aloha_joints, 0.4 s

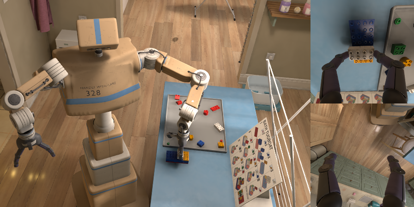R joints 133 -12 115 86 78 42 110, 406 -394 368, 0 0 -100, 0 100 0, 126, tips 0 -74 146, 0 74 147. L joints 81 46 -103 96 -71 -9 111, 371 336 63, 0 0 -100, -88 47 0, 56, tips 0 34 145, 0 -39 146. Torso joints 607. Base. Camera 1354 -311 1431, -68 33 -66, 40 92 5
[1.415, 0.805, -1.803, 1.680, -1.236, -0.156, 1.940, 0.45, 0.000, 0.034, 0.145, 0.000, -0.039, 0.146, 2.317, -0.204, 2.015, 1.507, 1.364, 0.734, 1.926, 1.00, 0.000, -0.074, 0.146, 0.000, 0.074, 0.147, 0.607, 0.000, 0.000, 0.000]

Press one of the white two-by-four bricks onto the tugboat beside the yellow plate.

[1.401, 0.827, -1.801, 1.692, -1.216, -0.161, 1.926, 0.33, 0.000, 0.001, 0.134, 0.000, 0.010, 0.126, 2.316, -0.203, 2.016, 1.506, 1.364, 0.734, 1.927, 1.00, 0.000, -0.074, 0.146, 0.000, 0.074, 0.147, 0.607, 0.000, 0.000, 0.000]
